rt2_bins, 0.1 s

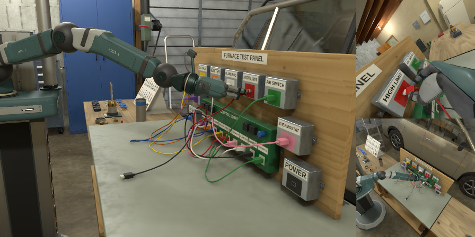R 551 746 249, -4 98 -21, 99 2 -13, 6, tips 11 30 123, 20 55 126, 7 45 63. Base. Camera 1359 281 395, -92 30 -24, 31 95 0

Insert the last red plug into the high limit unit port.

0 127 128 128 128 128 128 255 128 128 128 128 128 128 128 128 128 128 128 128
